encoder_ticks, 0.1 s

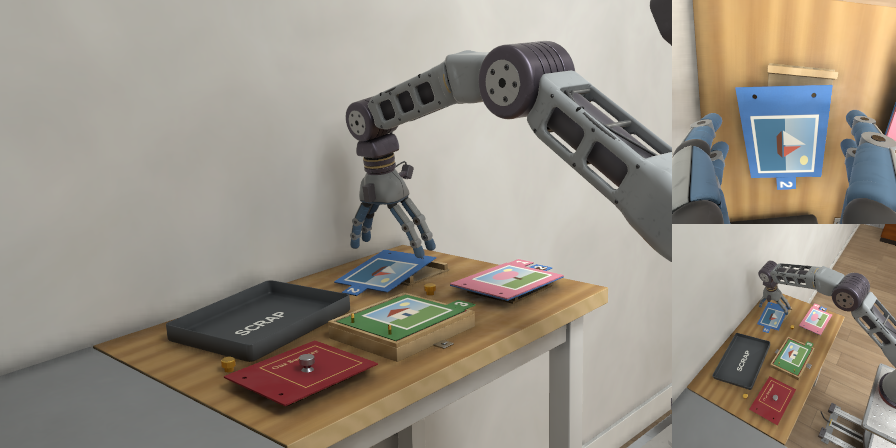R joints 7 51 57 -8 72 169, 1013 -125 64, -1 -13 -99, -99 -11 2, 126, tips 19 -77 145, 18 77 145, -18 77 145, -18 -77 145. Torso joints 374. Base. Camera -68 998 492, 72 -65 -24, -68 -73 -6
2131,2628,2695,1956,2863,3968,126,19,-77,145,18,77,145,-18,77,145,-18,-77,145,374,0,0,2048

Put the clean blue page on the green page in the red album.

2129,2631,2718,1951,2835,3974,126,19,-77,145,18,76,146,-18,76,146,-18,-77,145,374,0,0,2048
